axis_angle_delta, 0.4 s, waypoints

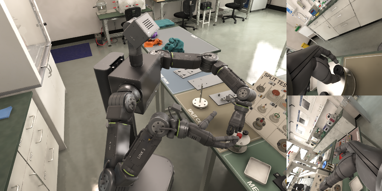R 476 -273 409, 69 73 5, 71 -65 -27, 81, tips 13 -10 103, 18 89 104, 3 90 105, -11 90 102, -24 88 86. L 538 21 96, 0 -1 -100, 21 98 -1, 15, tips 6 -20 105, 20 -58 105, 6 -38 58, -8 -35 52, -18 -34 47. Base. Camera 434 -729 852, -36 72 -60, 92 39 -8

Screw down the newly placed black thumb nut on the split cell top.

right position: 0.0 0.0 0.0; rotation: -0.61 -0.79 0.07 0.1
left position: 0.0 0.0 0.0; gripper: 0.9; thumb: 0.7 -0.6 0.0; index: -0.7 0.1 0.0; middle: 0.0 0.1 0.4; ring: 0.0 0.1 0.3; little: 0.0 0.1 0.3
base: 0.0 0.0 0.0
